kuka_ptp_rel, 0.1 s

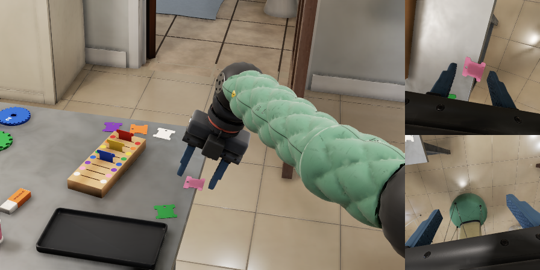R joints 118 52 -93 120 -66 98 -111, 609 -200 301, 0 0 -100, 0 -100 0, 110. L joints 102 48 -109 120 74 -70 -22, 729 169 21, 32 -4 -95, -94 12 -32, 53. Torso joints 511. Camera 697 1195 772, 2 -84 -54, -100 -6 5

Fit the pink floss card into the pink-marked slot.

L: PTP_REL {A1 -0.95, A2 0.95, A3 -0.22, A4 2.39, A5 -8.00, A6 0.60, A7 4.03}
